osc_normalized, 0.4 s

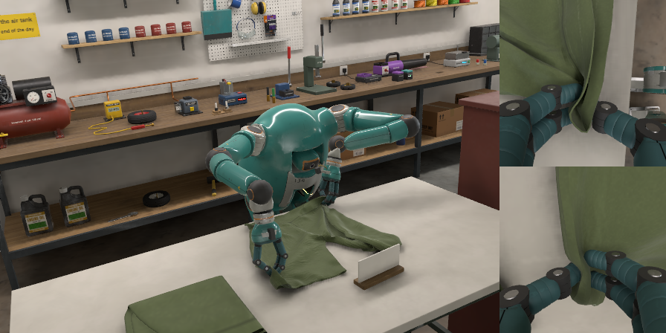R 647 -522 50, 24 -7 -97, 10 99 -4, 0, tips 0 -7 142, 12 9 144, -12 10 145. L 319 -51 20, 12 -41 -91, -99 5 -15, 0, tips 0 4 141, 12 -8 144, -12 -7 144. Base. Camera 1638 -1121 781, -82 46 -33, 51 85 -8

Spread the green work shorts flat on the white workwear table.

[0.012, -0.028, -0.152, -0.126, 0.019, -0.019, 1.00, 0.000, -0.019, 0.016, 0.000, 0.021, 0.011, 0.000, 0.017, 0.010, 0.000, 0.000, 0.000, 0.000, 0.000, 0.000, 1.00, 0.000, 0.000, 0.000, 0.000, 0.000, 0.000, 0.000, 0.000, 0.000, 0.000, 0.000, 0.000]
